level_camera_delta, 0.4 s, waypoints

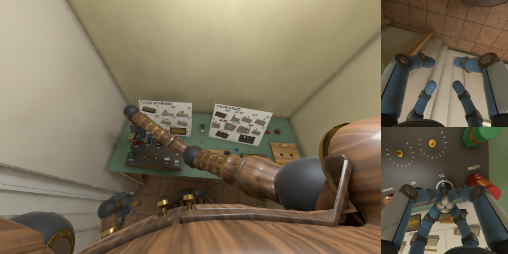R -324 825 439, -1 100 -3, -45 2 89, 30, tips 0 -26 178, 25 0 178, 1 24 179, -23 0 178. L -415 956 35, -18 98 12, 78 22 -59, 59, tips 0 40 179, 39 0 179, 0 -39 179, -39 0 179. Base. Camera 990, 0 84 54, 100 0 0

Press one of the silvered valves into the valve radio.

R501497500500500500502t500499500i501500500m500501500r499500500 L500500500500500500501t500500500i500500501m500500500r500500500 B500500500
